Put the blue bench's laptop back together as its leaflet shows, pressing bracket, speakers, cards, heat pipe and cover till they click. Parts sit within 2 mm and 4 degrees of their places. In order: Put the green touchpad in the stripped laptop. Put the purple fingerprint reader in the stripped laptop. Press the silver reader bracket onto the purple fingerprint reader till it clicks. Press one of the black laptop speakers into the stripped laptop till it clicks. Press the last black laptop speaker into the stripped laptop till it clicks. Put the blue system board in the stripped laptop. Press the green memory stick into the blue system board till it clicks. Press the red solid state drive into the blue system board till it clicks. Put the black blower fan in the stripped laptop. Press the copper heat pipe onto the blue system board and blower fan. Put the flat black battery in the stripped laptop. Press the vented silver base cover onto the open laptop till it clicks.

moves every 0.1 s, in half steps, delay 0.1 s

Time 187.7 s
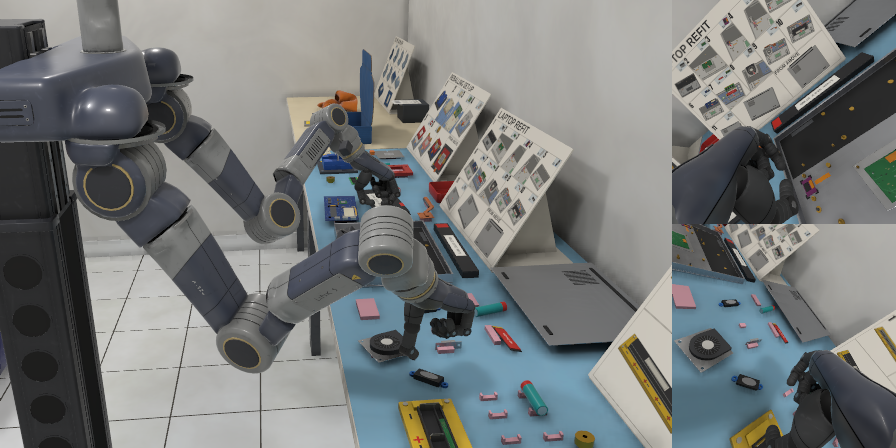C521 R537633469499600505569497573029t516514611i517572608m506543574r490540566l479539560e472630474 L526639634500600500400500492004t518467606i519439608m506457574r490460566l478461560e467625577

R536510572506448496500t501510498i501495500
R536510572506448496500t500505499i500499499
R536512572506448494500t500503498i501494497m500500498r500501499l500500499
R534512572508448494500t500499500i500498500m500501500r500500501l501500500
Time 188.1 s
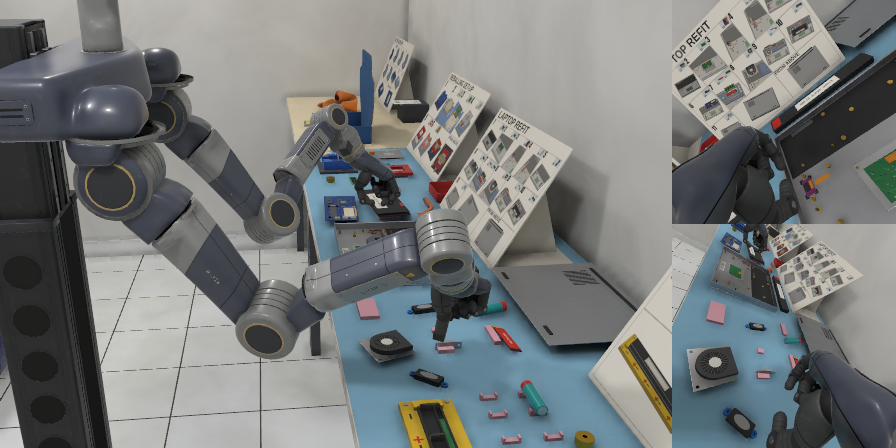C521 R544635484499600509539493592016t517524607i517568608m506543574r490540566l479539560e477625475 L526639634500600500400500492004t518467606i519439608m506457574r490460566l478461560e467625577

R534510572508450494500t501502500m500500501r500500501
R531512565506454494500t501503501m500500501l500500501
R525516551504464494500t501505499i501495499m500500499r500500499l500500499
R513520529504480496500t500502500i500499500m500501500r500501500l499500500
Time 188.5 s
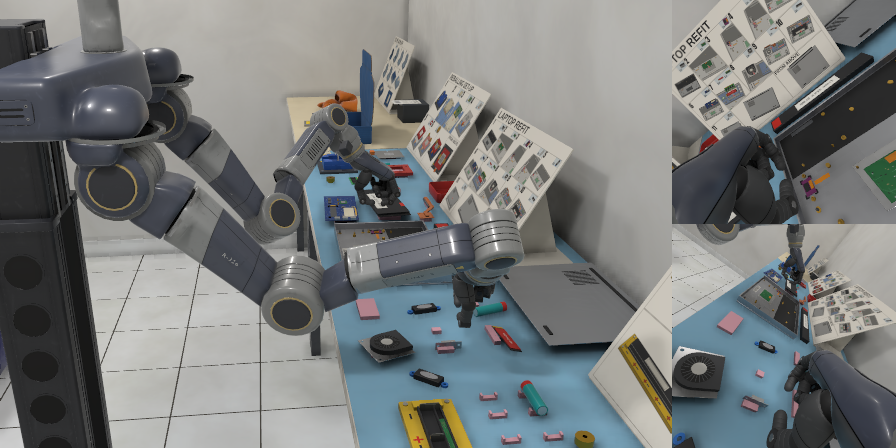C521 R553639501498599513497487599013t517527606i517566607m506543574r490540566l479539560e488614477 L526639634500600500400500492004t518467606i519439608m506457574r490460566l478461560e467625577

R502522510t500503499i500497499m500500499r500500499l500500499
R498514500t500500501i500502501m500500501r500500501l500500501
Ri500502501l501500500
hold
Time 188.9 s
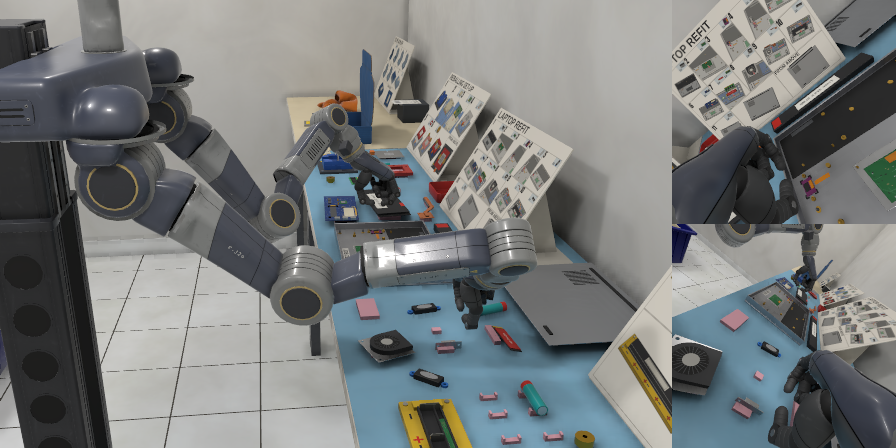C521 R554643504499599514491486599010t518529606i518564607m506544574r490540566l478539560e488613477 L526639634500600500400500492004t518467606i519439608m506457574r490460566l478461560e467625577

Rt500499500
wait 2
R496498498
hold
R496498498
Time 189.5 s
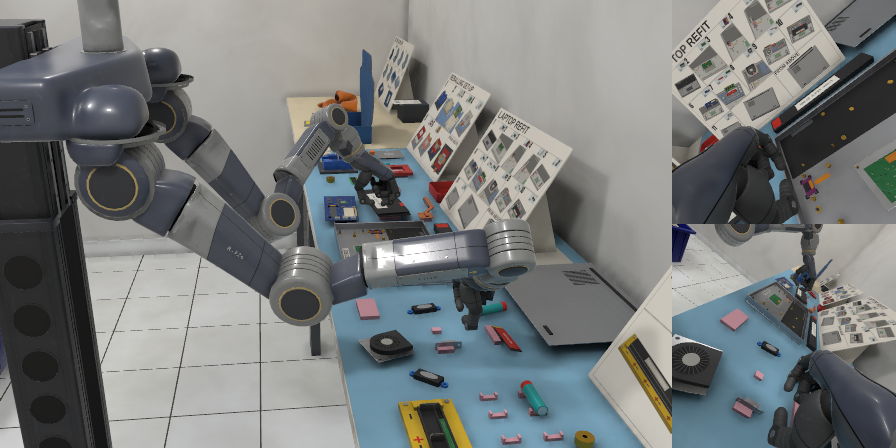C521 R554643503499599514492486599012t517528607i518566608m506544574r490540566l479539559e488614477 L526639634500600500400500492004t518467606i519439608m506457574r490460566l478461560e467625577

hold
hold
R486506495496498500500
R472516491492496498500
R455528486488494499500
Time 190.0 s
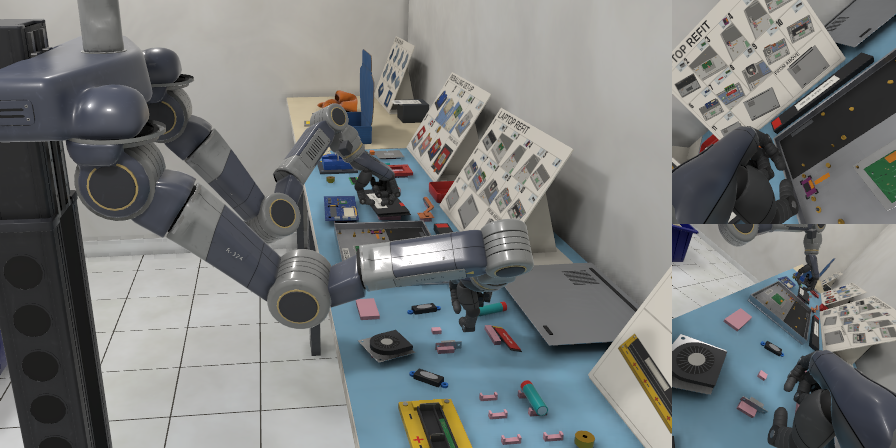C521 R552644502499599512491488599012t517528607i518566608m506544574r490540566l479539559e487615477 L526639634500600500400500492004t518467606i519439608m506457574r490460566l478461560e467625577

R445536483486492499500
R447538483486492499500
R459536486488494499500
R480534493
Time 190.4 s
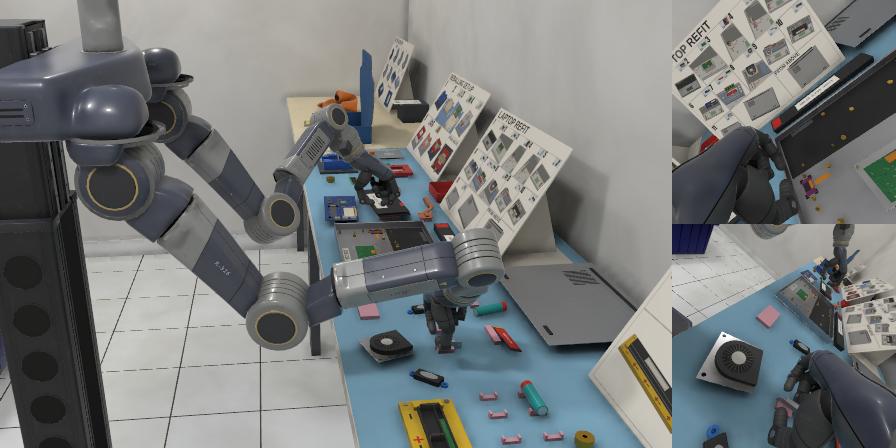C521 R542652499500600502485498599012t517528607i518566608m506544574r490540566l479539559e479624477 L526639634500600500400500492004t518467606i519439608m506457574r490460566l478461560e467625577

R498530498
R512518499
R522504503
R524498503
